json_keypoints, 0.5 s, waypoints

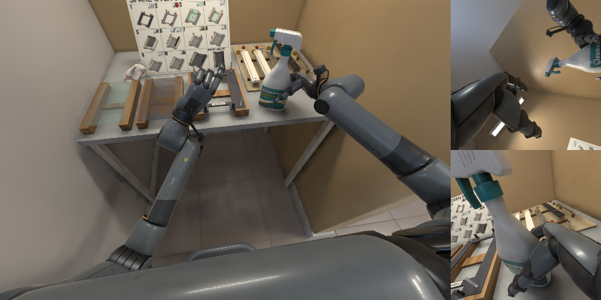R 637 -281 48, 31 75 -59, 92 -38 0, 96, tips 16 -13 122, 29 105 124, 6 107 125, -18 107 121. L 606 -31 148, 92 -33 20, 36 56 -75, 55, tips 17 2 124, 28 -94 125, 6 -44 75, -13 -40 67. Base. Camera 121 -10 443, 57 -8 -82, -14 -99 0
{"right": {"points": [599.5, -370.9, 119.2, 583.4, -259.1, 48.3, 690.4, -303.8, 48.5], "thumb": [16.4, -12.9, 121.8], "index": [28.9, 104.6, 124.0], "middle": [5.6, 106.7, 124.5], "ring": [-18.0, 106.8, 121.0]}, "left": {"points": [495.4, 8.2, 124.8, 619.7, -10.2, 120.1, 593.0, -51.9, 176.6], "thumb": [16.9, 2.4, 124.1], "index": [27.9, -94.4, 125.5], "middle": [5.6, -44.1, 75.2], "ring": [-13.1, -40.3, 66.5]}, "base": [0.0, 0.0, 0.000]}

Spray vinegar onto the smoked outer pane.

{"right": {"points": [599.5, -370.8, 119.1, 587.2, -260.7, 48.2, 686.5, -302.1, 48.4], "thumb": [16.8, -6.3, 123.4], "index": [28.2, 97.5, 125.1], "middle": [5.6, 97.4, 124.5], "ring": [-17.6, 97.1, 121.0]}, "left": {"points": [495.7, 8.1, 124.6, 619.9, -10.3, 119.9, 593.2, -52.0, 176.3], "thumb": [16.9, 2.2, 123.8], "index": [28.3, -94.5, 125.4], "middle": [5.6, -43.6, 75.0], "ring": [-13.1, -40.6, 67.0]}}
